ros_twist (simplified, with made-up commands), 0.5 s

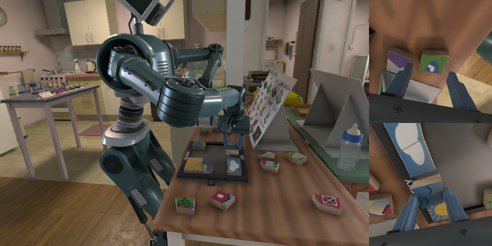R 390 -134 65, 2 25 -97, -99 13 1, 41. L 273 153 58, -2 24 -97, -99 -11 0, 57. Base. Camera 319 -878 405, -13 94 -32, 99 13 -5

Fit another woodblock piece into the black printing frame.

right_twist: {linear: {x: 0.003, y: 0.005, z: -0.007}, angular: {x: 0.00, y: 0.00, z: -0.01}}
right_gripper: {position: 0.038}
left_twist: {linear: {x: -0.003, y: 0.009, z: -0.009}, angular: {x: 0.01, y: 0.00, z: 0.00}}
left_gripper: {position: 0.057}
cmd_vel: {linear: {x: 0.000, y: 0.000}, angular: {z: 0.000}}
